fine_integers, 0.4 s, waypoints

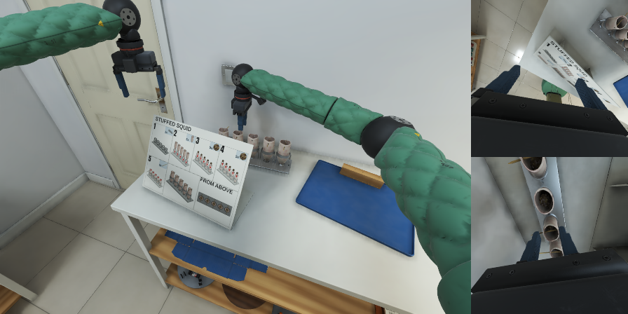R 938 -27 177, 1 0 -100, -94 34 -1, 37. L 806 300 374, 0 0 -100, 0 -100 0, 110. Base. Camera 153 3 641, 77 0 -63, 0 -100 0
93774,-2735,17711,-18081,25672,-112,3661,80559,29971,37424,-31414,4,22,11000,0,0,0

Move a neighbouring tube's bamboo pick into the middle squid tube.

93804,-2683,17699,-18075,25665,-110,3661,80563,29975,37418,-31407,2,9,11000,-4,0,-1
